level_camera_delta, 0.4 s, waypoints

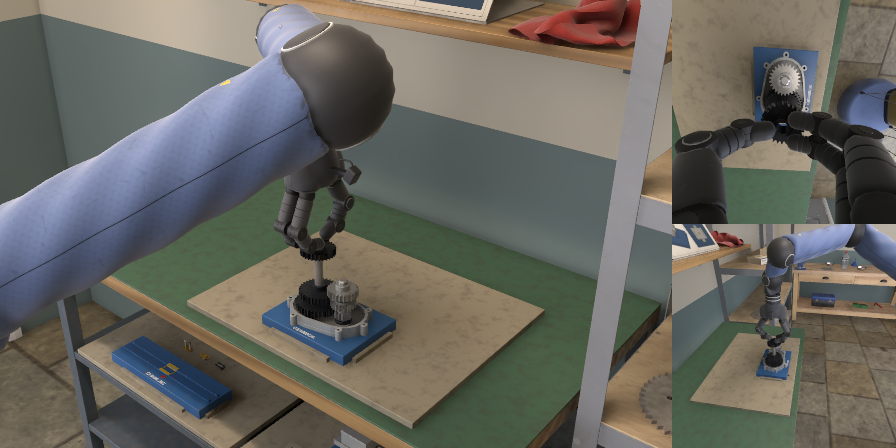R -40 634 1174, 0 100 0, -66 0 -75, 14, tips 0 -22 159, 15 14 160, -15 15 161. Base. Camera 1659, -1 45 89, 100 1 0

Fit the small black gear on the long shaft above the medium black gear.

R499504500500500500486t500514492i500490494m500489493 B500500500
